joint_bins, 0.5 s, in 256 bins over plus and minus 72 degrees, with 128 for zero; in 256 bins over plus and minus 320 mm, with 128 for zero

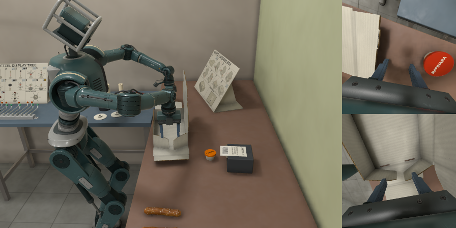R joints 96 36 -110 100 -89 73 -26, 461 -149 84, 1 0 -100, 100 -2 1, 67. L joints 79 59 -99 88 -87 67 -153, 478 327 22, 0 -16 -99, 1 99 -16, 55. Torso joints 385. Base. Camera 438 -1432 872, 2 88 -47, 100 -5 -4

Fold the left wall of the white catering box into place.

128 128 128 128 128 128 128 162 126 131 132 133 148 119 121 128 128 128 128 128
